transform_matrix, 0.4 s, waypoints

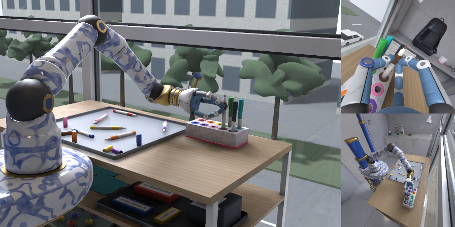R 647 -134 906, 30 -95 -7, -95 -31 1, 6, tips 0 -17 145, 5 6 143, -6 6 143. Base. Camera -383 -937 1222, 68 69 -25, 71 -70 2
matrix: 0.031 -0.952 0.304 0.647 -0.066 -0.306 -0.950 -0.134 0.997 0.010 -0.073 0.906; gripper: 0.006; thumb: 0.000 -0.017 0.145; index: 0.005 0.006 0.143; middle: -0.006 0.006 0.143
base: 0.000 0.000 0.000

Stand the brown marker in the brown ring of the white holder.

matrix: 0.030 -0.952 0.305 0.647 -0.066 -0.306 -0.950 -0.134 0.997 0.009 -0.072 0.878; gripper: 0.005; thumb: 0.000 0.003 0.134; index: -0.013 -0.008 0.128; middle: 0.012 -0.007 0.128
